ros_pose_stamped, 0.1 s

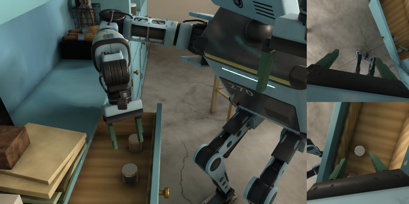R 531 -170 137, 10 34 -93, 96 -28 0, 70. L 469 217 434, 0 0 -100, 0 -100 0, 110. Camera 886 331 645, -58 -63 -52, -74 67 1
right_pose: {position: {x: 0.5310, y: -0.1703, z: 0.1367}, orientation: {x: -0.788, y: -0.589, z: -0.146, w: 0.107}}
right_gripper: {position: 0.0698}
left_pose: {position: {x: 0.4695, y: 0.2171, z: 0.4340}, orientation: {x: 1.000, y: 0.000, z: 0.000, w: 0.000}}
left_gripper: {position: 0.1100}

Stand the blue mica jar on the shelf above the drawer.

right_pose: {position: {x: 0.5353, y: -0.1702, z: 0.1007}, orientation: {x: -0.780, y: -0.600, z: -0.145, w: 0.106}}
left_pose: {position: {x: 0.4694, y: 0.2171, z: 0.4341}, orientation: {x: 1.000, y: -0.001, z: 0.000, w: 0.000}}
